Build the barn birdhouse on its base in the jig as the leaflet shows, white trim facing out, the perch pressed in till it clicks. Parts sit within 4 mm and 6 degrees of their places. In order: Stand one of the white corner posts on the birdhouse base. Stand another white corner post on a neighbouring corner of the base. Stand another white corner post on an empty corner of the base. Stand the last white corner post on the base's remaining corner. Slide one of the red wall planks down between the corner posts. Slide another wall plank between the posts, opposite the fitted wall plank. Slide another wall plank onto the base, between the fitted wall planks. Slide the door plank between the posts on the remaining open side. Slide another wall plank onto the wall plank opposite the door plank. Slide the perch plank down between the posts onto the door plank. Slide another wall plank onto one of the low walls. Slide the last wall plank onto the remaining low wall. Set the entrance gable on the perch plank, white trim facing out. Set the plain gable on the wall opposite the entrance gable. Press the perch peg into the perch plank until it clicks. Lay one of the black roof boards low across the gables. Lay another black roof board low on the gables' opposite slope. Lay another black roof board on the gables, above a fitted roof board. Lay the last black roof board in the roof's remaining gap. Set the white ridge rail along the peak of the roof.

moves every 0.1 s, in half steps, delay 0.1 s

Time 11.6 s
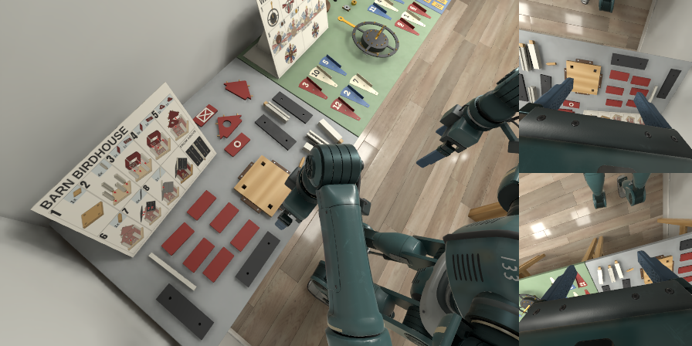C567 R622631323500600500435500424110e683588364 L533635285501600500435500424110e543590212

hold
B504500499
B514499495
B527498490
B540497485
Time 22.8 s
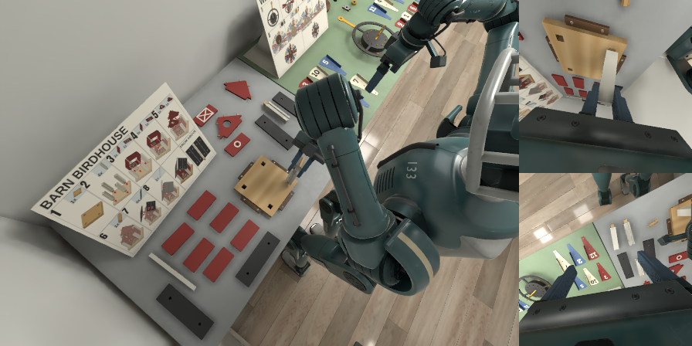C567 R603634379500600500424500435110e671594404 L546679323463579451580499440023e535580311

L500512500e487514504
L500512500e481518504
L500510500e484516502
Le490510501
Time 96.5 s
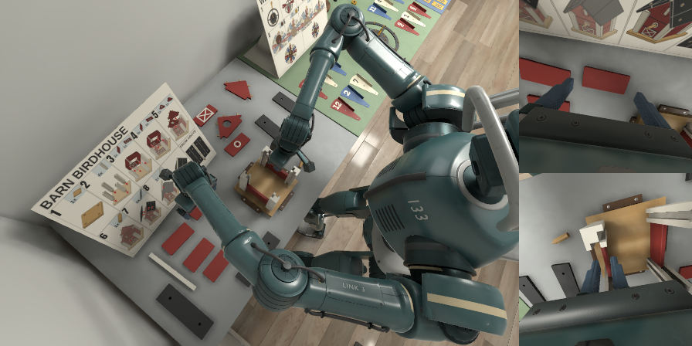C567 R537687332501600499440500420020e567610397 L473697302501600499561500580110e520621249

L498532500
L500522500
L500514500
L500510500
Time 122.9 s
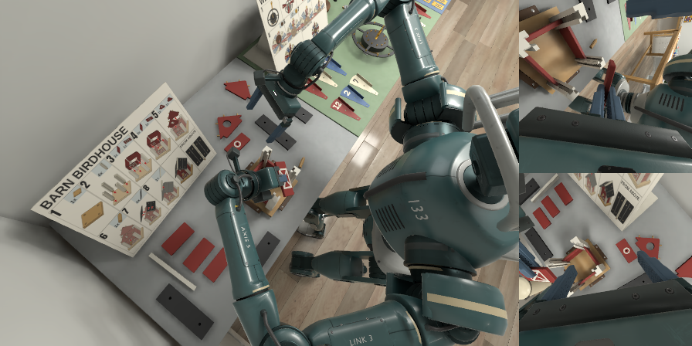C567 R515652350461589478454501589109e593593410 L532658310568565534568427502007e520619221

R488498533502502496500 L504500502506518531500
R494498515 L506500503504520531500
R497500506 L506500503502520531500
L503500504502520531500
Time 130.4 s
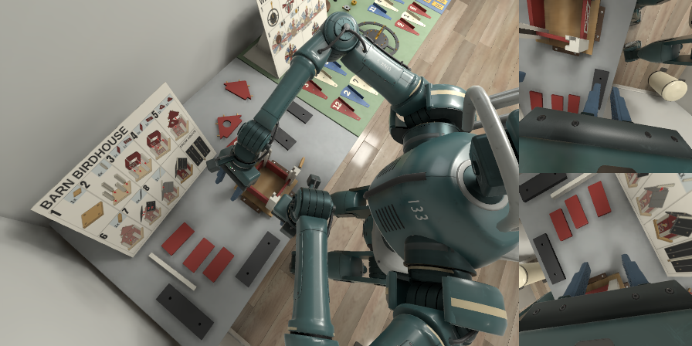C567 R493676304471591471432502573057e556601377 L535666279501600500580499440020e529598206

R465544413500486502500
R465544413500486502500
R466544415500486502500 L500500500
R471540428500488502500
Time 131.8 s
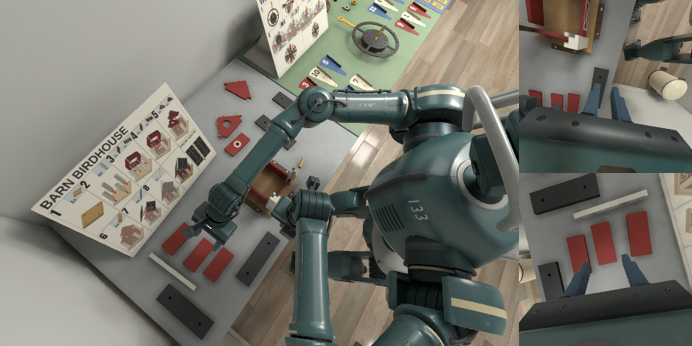C567 R481692273475591467420500561057e545623344 L535666278501600499580499440020e529598205

R497524496
R497538496
R495546495500500502500
R495542493
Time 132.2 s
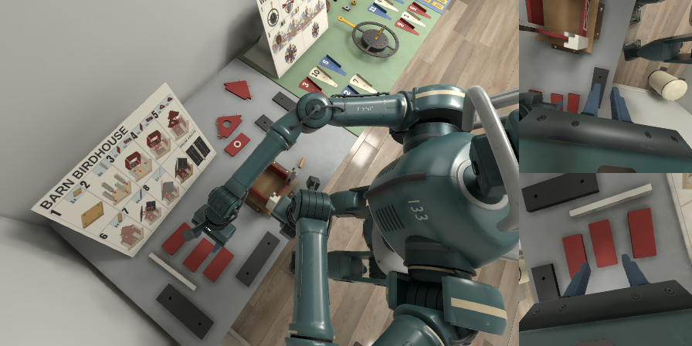C567 R480699272475591467420500560057e545626342 L535666278501600499580499440020e529598205

R497530494
R496520498
R498514498
R498508498
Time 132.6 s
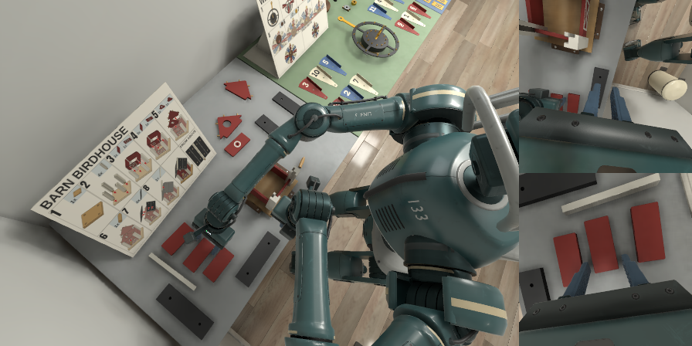C567 R480705271475591467420500560057e546631339 L535666278501600499580499440020e529598205

hold
R500502500
R500500500500500500460
R500500500500500500460
R500500500500500500460
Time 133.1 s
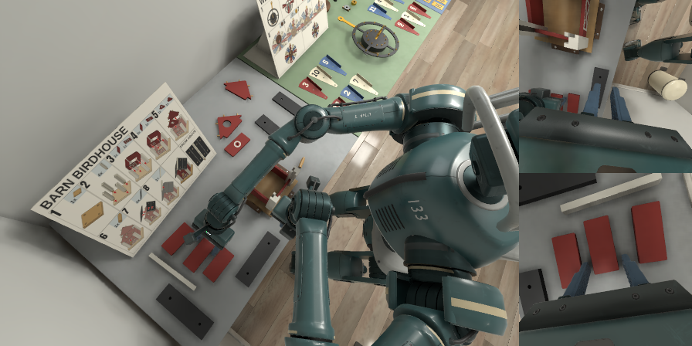C567 R480706271475591467420500560056e546632338 L535666278501600499580499440020e529598205

R500500500500500500460
R500500500500500500490
R500500500500500500490
R500500500500500500490
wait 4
R500488500 L499492512507498507508
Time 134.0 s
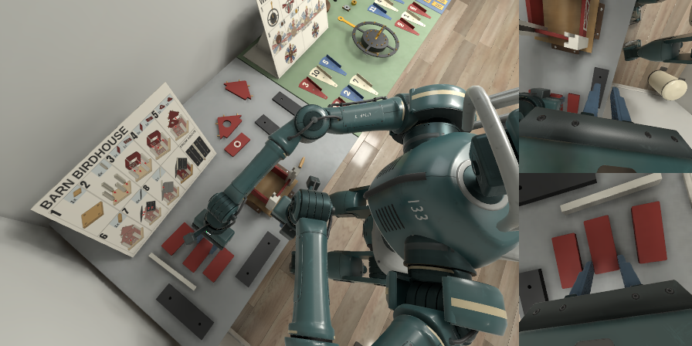C567 R480706271474591467420500560043e546632338 L535666278501600499580499440020e529598205

R502472500 L497482526515496512500
R507454505499500496500 L497470538520492515500
R517446512495500491500 L498464548524490515500
R539448527490500481500 L498462552528490518500
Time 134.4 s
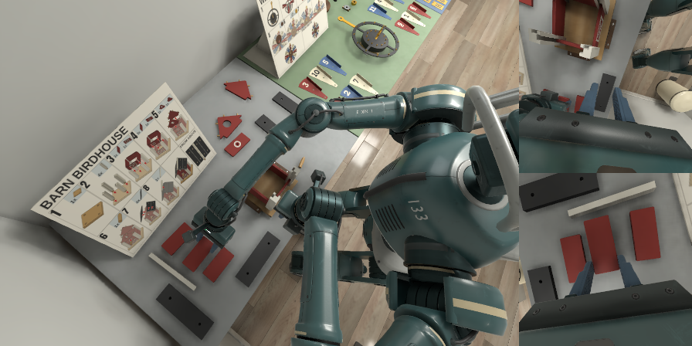C567 R481698272476591466420502560043e545629340 L535661284492599511582513444028e530597205

R560454540485500472500e502468577 L498460552528490518500e507478507
R567456547484500468500 L500460550528490518500e507478509
R567456547484502468500 L500464548528492516500e505484509
R565458546484502468500 L499470540525494513500
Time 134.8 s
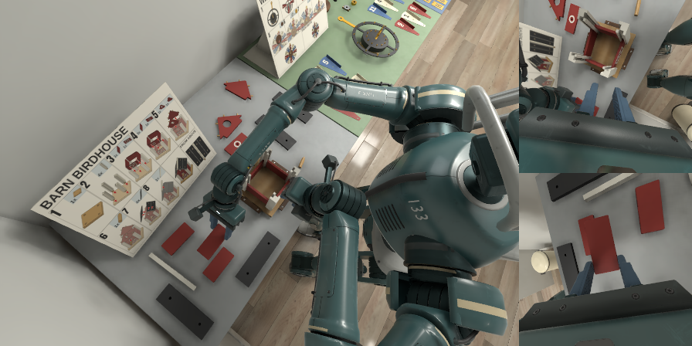C567 R493688280494590456424524560043e546622356 L534653296477593530583535456028e531592206

R563454548486500466500 L500476528519494510500
R561452548486500466500 L502484518511496507500
R559452548486500466500 L501492510506498503500
R560454550486500466500 L500498504504500500500
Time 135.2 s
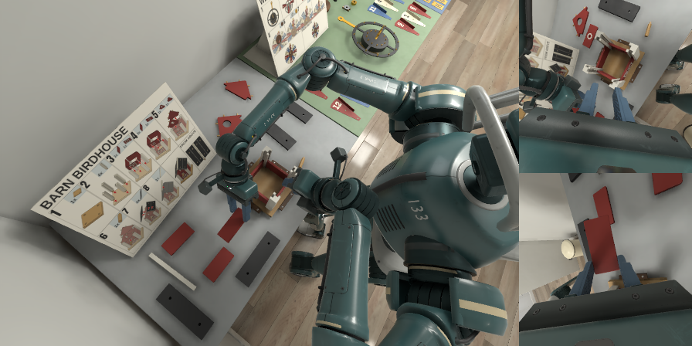C567 R507678291514584447433548557043e550620372 L534648302470586540581546463028e532590208

R560454550484500466500
R560454552484500466500
R560456552486498466500
R560460552486498466500
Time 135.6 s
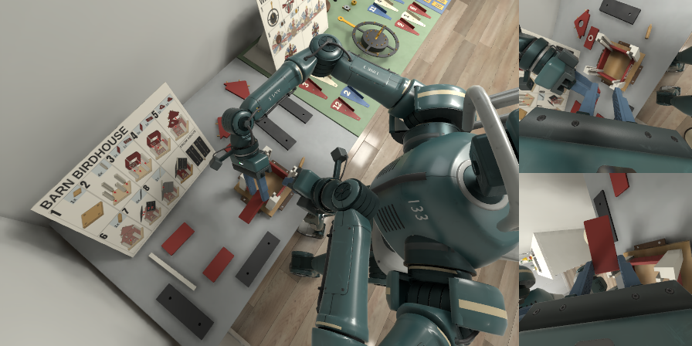C567 R520667302533571438448569551043e556621385 L534648302470586541581546464028e531590208

R560466552486498466500
R553474547488498470500
R544480536491498477500
R530488522494498483500
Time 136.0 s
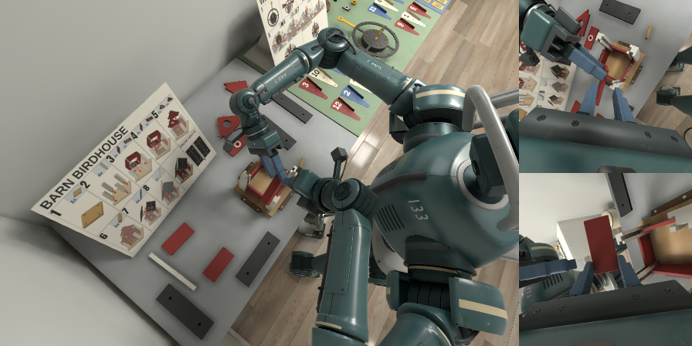C567 R532660312548556432465583544043e563624395 L534648302470586541581546464028e531590208

R515494512
R505498507499500496500
R502500502500500498500
hold
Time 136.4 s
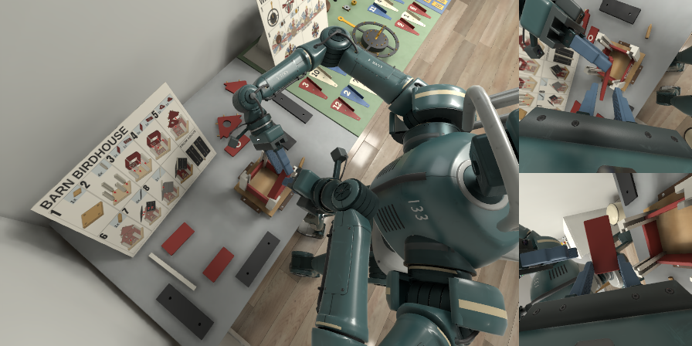C567 R535659315552551432470586541043e565625398 L534648302470586541581546464028e531590208

hold
hold
L495516507498500502500
L490532515
L488538517
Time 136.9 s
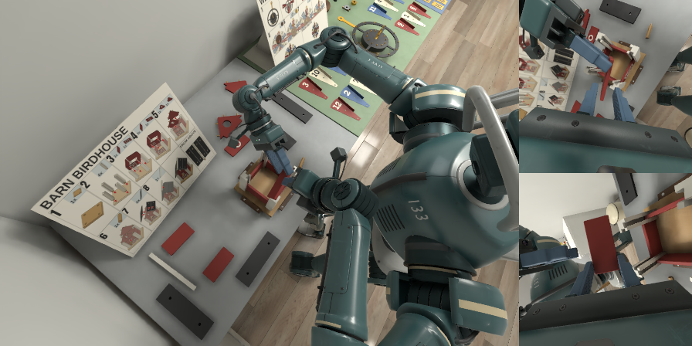C567 R535659315552552432470586542043e565625398 L534649302469586541581546464028e531591209

L488536517
L490528513
L493520509500498500500
L495512505
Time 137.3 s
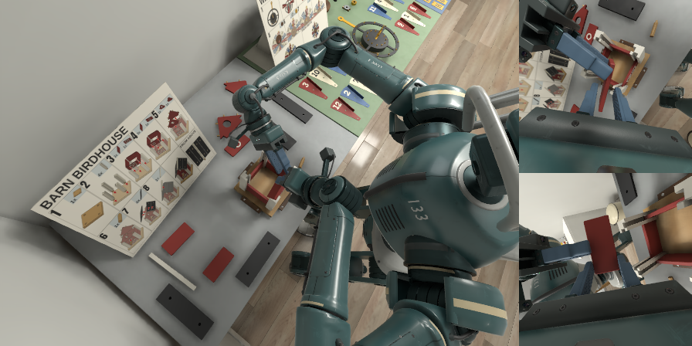C567 R535659315552552432470586542043e565625398 L531657306469586540581546463028e528594213

L498506502
L500502500
hold
hold
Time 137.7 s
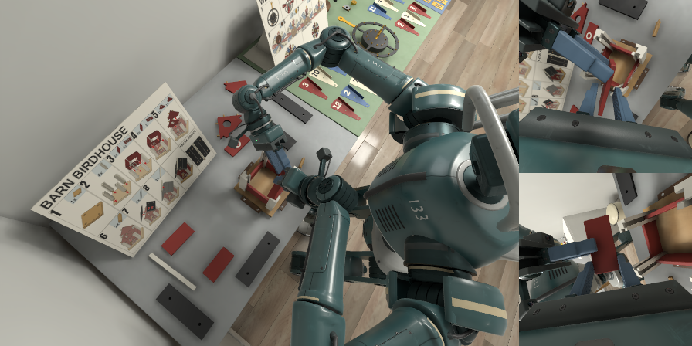C567 R535659315552552432470586542043e565625398 L530659307469586540581546464028e527595215

L500500500500500500472
hold
hold
hold
hold
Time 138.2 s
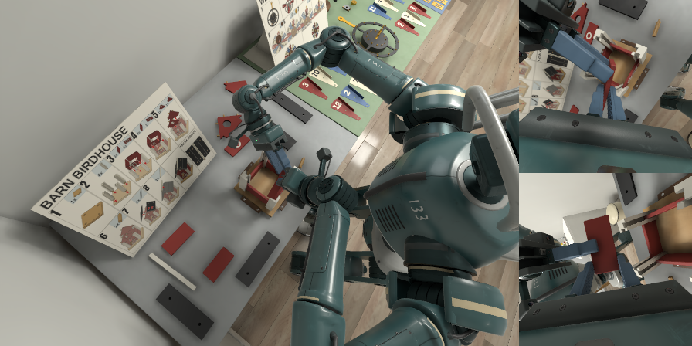C567 R535659315552552432470586542043e565625398 L530659307469586540581546464008e527595215

hold
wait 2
R500500500500500500515
hold
hold
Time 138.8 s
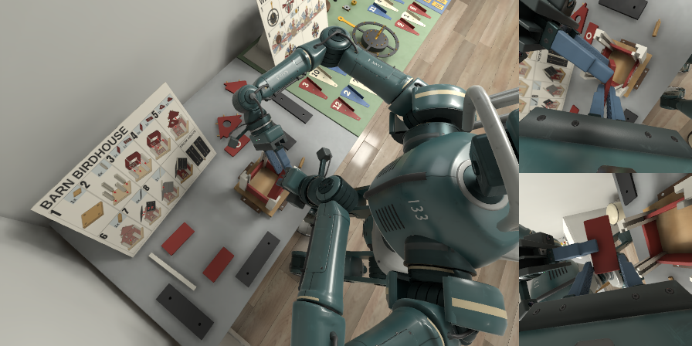C567 R535659315552552432470586542051e565625398 L530659307469586540581546464007e527595215

hold
R495496505
R488488517
R492484531e509488511
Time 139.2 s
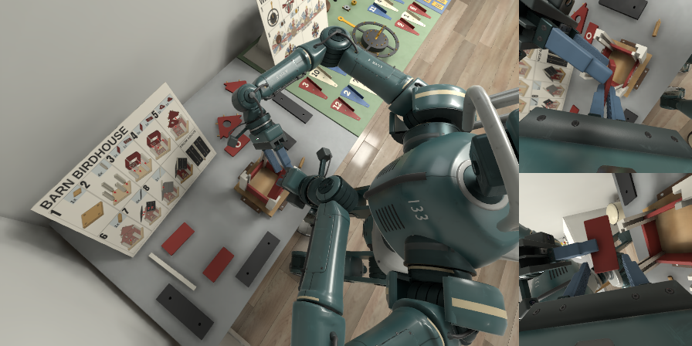C567 R534658316552552432470586542058e565625398 L530659307469586540581546464007e527595215

R508486547e523486523
R533494559 L495502507496502498500
R557506564 L485506520489504495500e496492530
R570512565 L477510535481506490500
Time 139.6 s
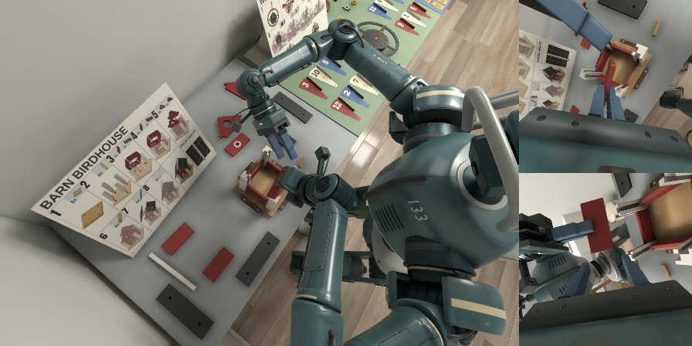C567 R538656326552552432470586542058e571623403 L529659308470587538581544462007e527596215

R575514564 L470514547477508487500
R575516564 L468512550474510485500
R575516564 L468508550474510483500
R577514564 L470508549474510483500
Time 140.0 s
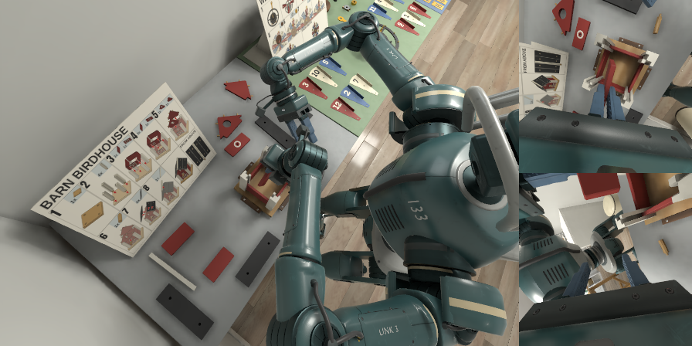C567 R555659340552552432470586542058e588624415 L523662318483596523582527450007e524595230

R575514564 L470514545474510485500
R567514559 L473516537478510485500
R557512547 L478516530481506488500
R540508533 L485512520487504490500
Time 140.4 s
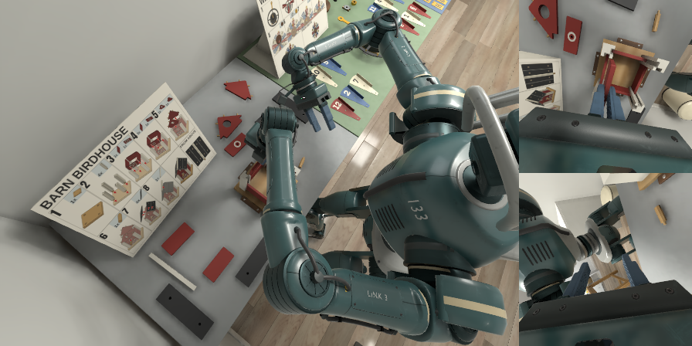C567 R570662353552551431470586542058e608625422 L517665327497600505580506441007e524600248

R524504521 L492510513493504495500
R511502509 L497506506496502498500
hold
hold
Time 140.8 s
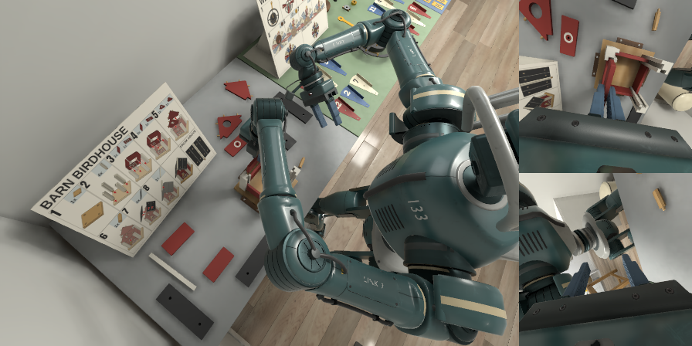C567 R575663357552551432470586542058e615626423 L515667329501600500579499439007e525603256

hold
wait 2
L500504500
L500508500
L500510500
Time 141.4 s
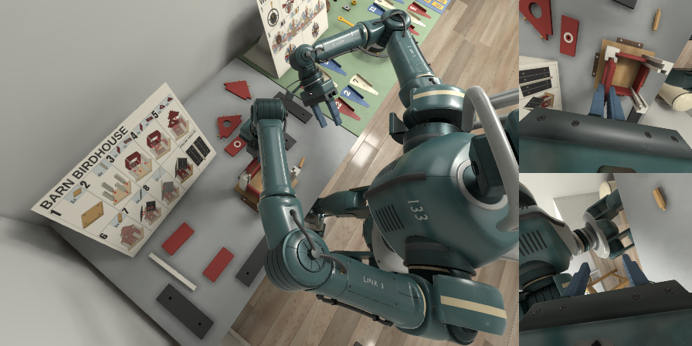C567 R575663357552551432470586542058e615626423 L515667329501600500579499439007e525603256

L500510500
L500510500
L500512500
L500524500
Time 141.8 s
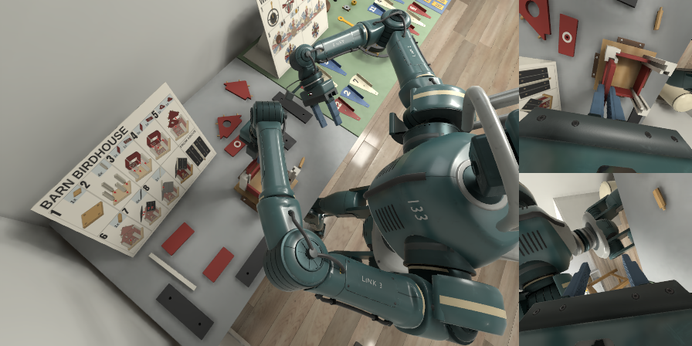C567 R575663357552551432470586542058e615626423 L515669329501600500579499439007e525605256

L500538500
L500546500
L500546500
L500538500
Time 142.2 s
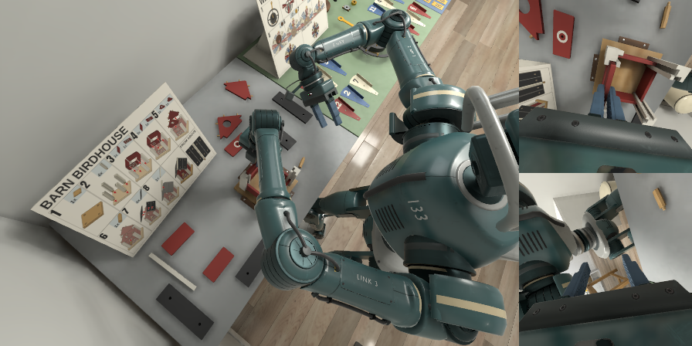C567 R575663357552551432470586542058e615626423 L515678329501600500579499439007e524608256

L500528500
L500518500
L500510500
hold
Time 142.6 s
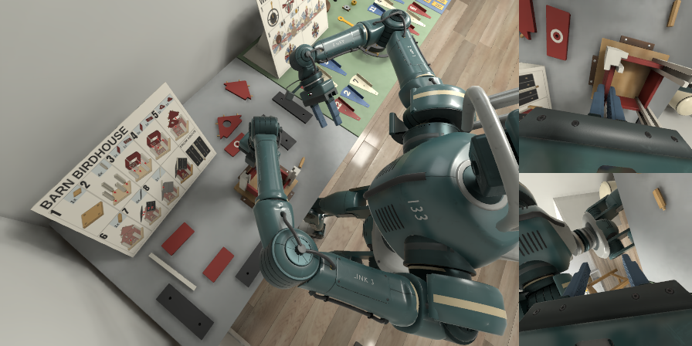C567 R575663357552551432470586542058e615626423 L515683329501600500579499439007e523612257

L500502500
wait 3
L500500500500498500513
hold
hold
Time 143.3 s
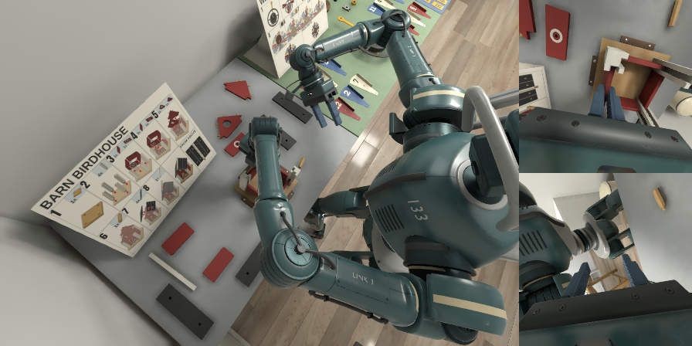C567 R575663357552551432470586542058e615626423 L516684329500600500580499440007e523612257

hold
L500494500
L500486500
L500476500
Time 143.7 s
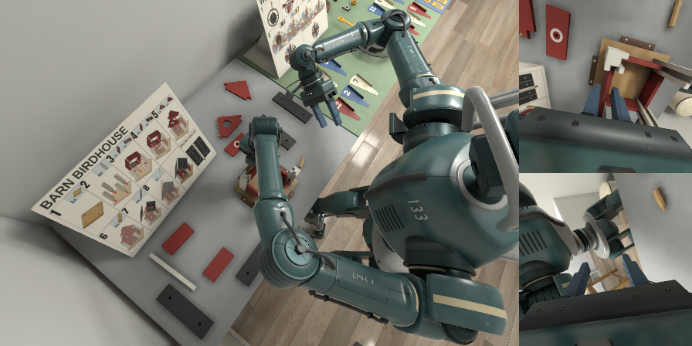C567 R575663357552551432470586542058e615626423 L516683329501600500580499440020e523612257

L500468500
L500468500
L500474500
L500480500
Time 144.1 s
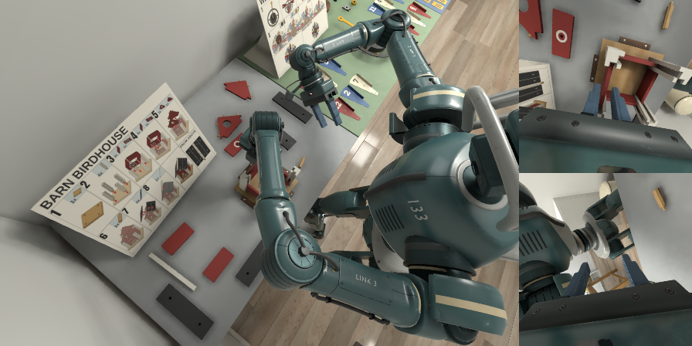C567 R575663357552551432470586542058e615626423 L516677329500600500580500440020e524609256

L500488500
L500494500
hold
hold
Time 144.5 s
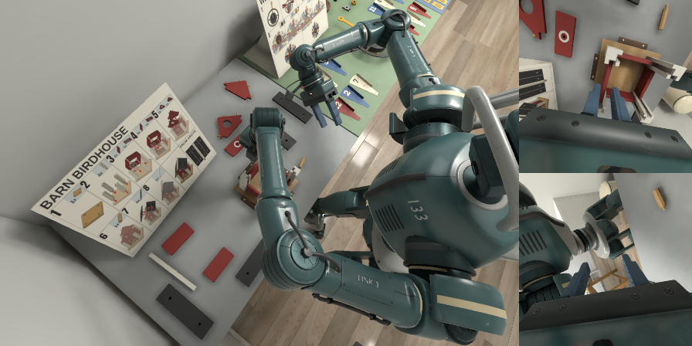C567 R575663357552551432470586542058e615626423 L515674329500600500580499440020e524607256

hold
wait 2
R488500500508504499540 L496484485
R474502501516508498540e482488500 L494464471
R462502499524512499540 L489448456
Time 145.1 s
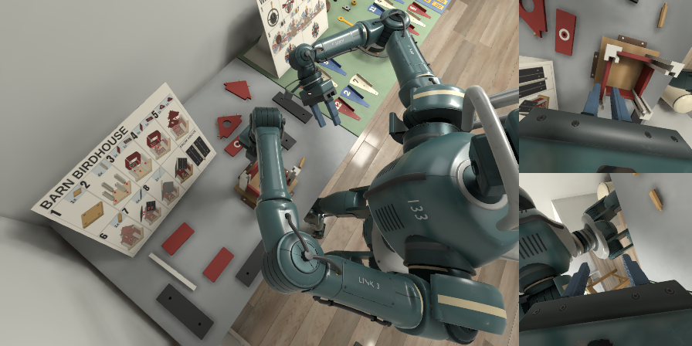C567 R573663357551554433471584546064e615625423 L515672327500600500580500440020e524607255

R454504498531516498539 L488440450
R448506500531518498500 L490446454
R447506501531518498500 L492458465
R447506503531520498500 L495472477
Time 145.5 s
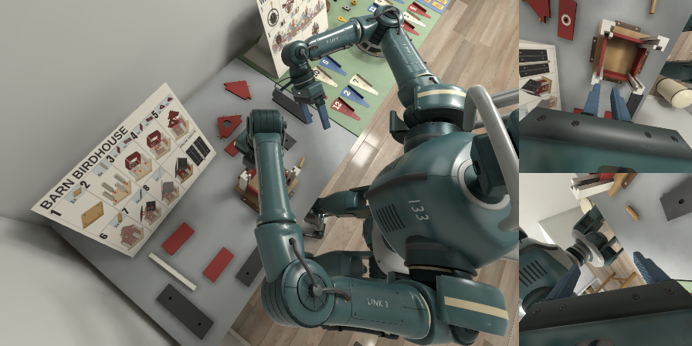C567 R563664357545567441479572566100e607623421 L513660317500600500580500440020e523600244

R445508503528522500500 L498484488
R443508503528522500500 L499492494
R443508505528522500500e458482485
R441508505528522500500e460478483 Le504492502
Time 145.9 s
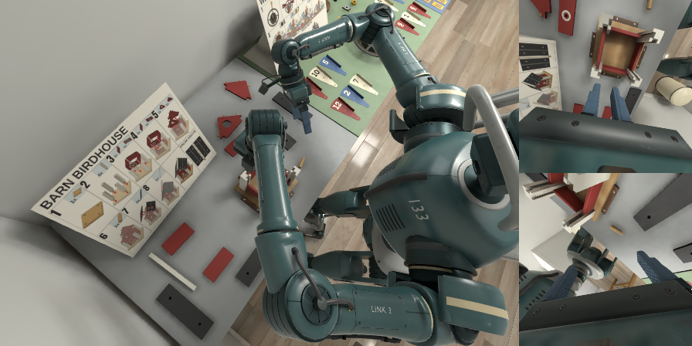C567 R550666358537579450492556583108e599620419 L512657314501600500580500440020e524598241

R441510505526524501500e462482483
R441512505526526501500
R443512507526526503500
R443514505524524503500
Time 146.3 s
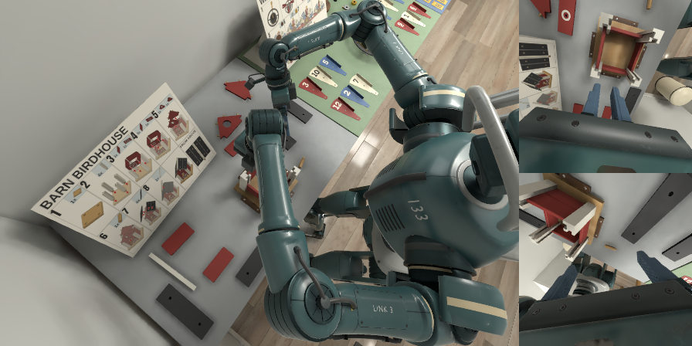C567 R537668360528588462509537592108e589616415 L512657314501600500580499440020e524597241

R443516505524526505500
R445520505524526505500
R447526503524526505500
R447530503521528507500
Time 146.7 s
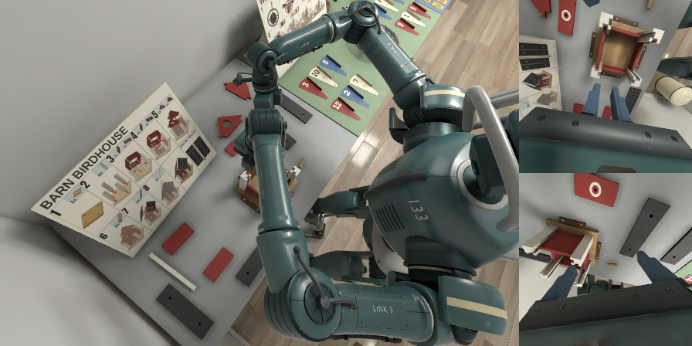C567 R525672361519594474526521594108e582614411 L512657314501600500580499440020e524597241

R447534501521528509500
R452538500521528507500
R452542500519528508500
R452546500519528510500
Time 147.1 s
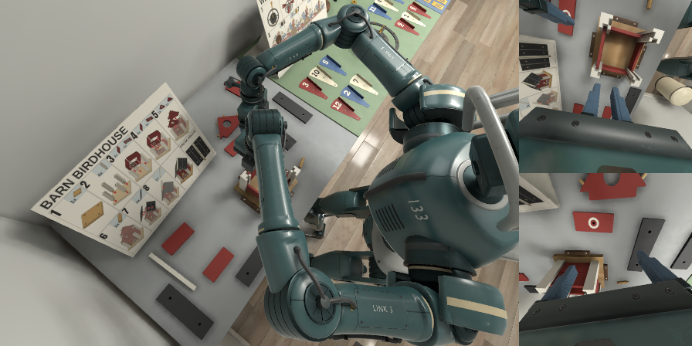C567 R514680361510598486545508589108e574614405 L512657314501600500580499440020e524597241

R454548498519528508500e466500468
R460544499515524508500e469502470
R468534498511520507500e478512479
R482524500507514505500e486510486
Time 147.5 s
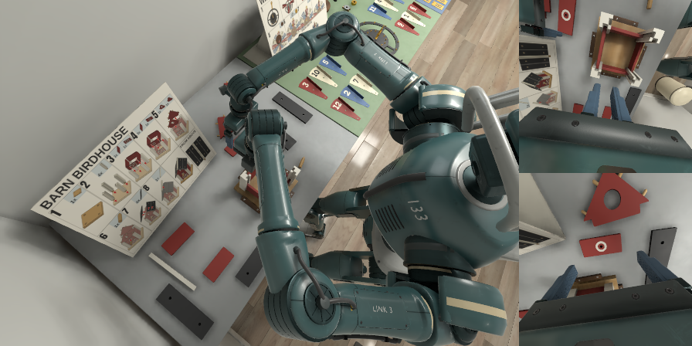C567 R504690361503600497562500579108e567615398 L512657314501600500580499440020e524597241

R490514501
R494506499502502502500
hold
hold
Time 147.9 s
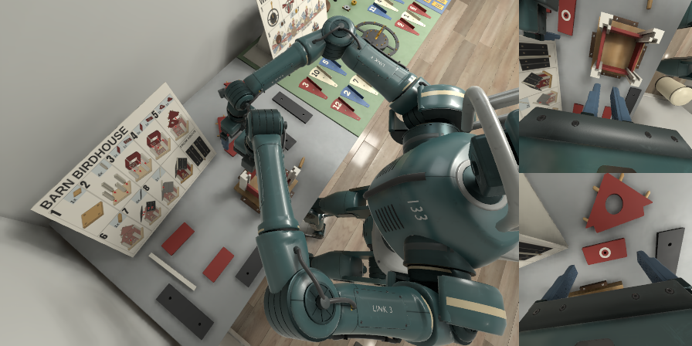C567 R502693361501600500566500576108e564617396 L512657314501600500580499440020e524597241

hold
hold
R500512500
R500524500
R502538500
